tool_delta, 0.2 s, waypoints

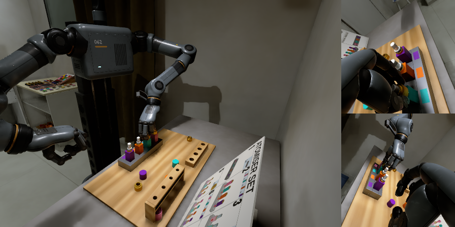R -263 313 392, 23 94 25, 64 -34 69, 9, tips 18 28 107, 25 64 109, 6 44 75, -13 40 67. L -95 394 646, 2 100 0, 21 -1 98, 20, tips 17 -28 124, 25 -64 125, 6 -65 124, -14 -42 56. Camera 493, 1 40 91, 100 -4 0

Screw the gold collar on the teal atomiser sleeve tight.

R500499501500500501500t500500500i499500500m500500500r500500499 L500500500501501552485t501490497i500506499m500505498r500500500
